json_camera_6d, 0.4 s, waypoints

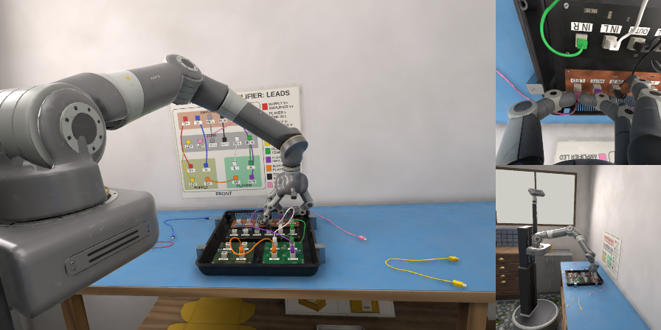R 160 179 1001, 7 90 44, -99 1 13, 4, tips 0 -16 159, 30 94 176, 0 11 161, -30 94 177. Base. Camera 437, -8 -98 -19
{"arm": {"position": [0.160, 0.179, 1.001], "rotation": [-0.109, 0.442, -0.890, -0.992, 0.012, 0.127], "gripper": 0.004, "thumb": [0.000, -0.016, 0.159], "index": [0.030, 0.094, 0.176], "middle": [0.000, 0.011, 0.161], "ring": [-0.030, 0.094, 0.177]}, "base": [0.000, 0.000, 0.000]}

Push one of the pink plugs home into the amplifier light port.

{"arm": {"position": [0.159, 0.183, 1.002], "rotation": [-0.120, 0.326, -0.938, -0.991, 0.022, 0.134], "gripper": 0.000, "thumb": [0.000, -0.004, 0.152], "index": [0.030, 0.095, 0.176], "middle": [0.000, -0.007, 0.150], "ring": [-0.030, 0.094, 0.177]}, "base": [0.000, 0.000, 0.000]}
